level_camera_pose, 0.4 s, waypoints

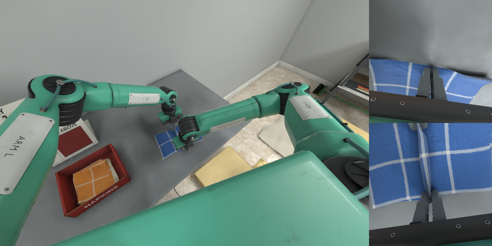R -3 644 342, -9 98 15, 88 1 48, 7. L -60 643 451, 9 98 -15, 88 -1 48, 3. Base. Head -19 53. Camera 1518, 0 80 60, 100 0 0
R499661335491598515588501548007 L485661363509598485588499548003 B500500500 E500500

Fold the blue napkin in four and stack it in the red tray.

R499658336491598515588501548005 L485658363509598485588500548003 E499500
